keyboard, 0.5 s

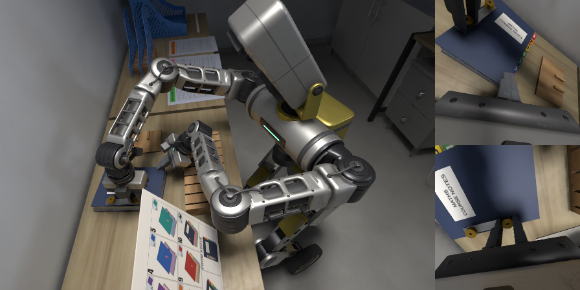R -289 674 403, 0 100 0, 100 0 -6, 22. L -232 676 532, -72 69 -6, -31 -25 92, 0. Base. Camera 728, -4 74 68, 100 5 0

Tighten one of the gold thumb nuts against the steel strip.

R> a1 f1 s1 q33 z10
